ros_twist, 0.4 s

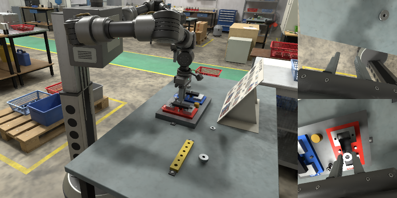R 524 -129 957, 0 0 -100, -31 -95 0, 24. L 459 431 1001, 0 0 -100, -31 -95 0, 40. Base. Camera 513 -1127 1422, -14 89 -44, 98 17 3

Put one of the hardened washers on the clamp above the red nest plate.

right_twist: {linear: {x: 0.000, y: 0.001, z: -0.027}, angular: {x: 0.00, y: 0.00, z: 0.00}}
right_gripper: {position: 0.000}
left_twist: {linear: {x: 0.000, y: 0.000, z: 0.000}, angular: {x: 0.00, y: 0.00, z: 0.00}}
left_gripper: {position: 0.040}
cmd_vel: {linear: {x: 0.000, y: 0.000}, angular: {z: 0.000}}
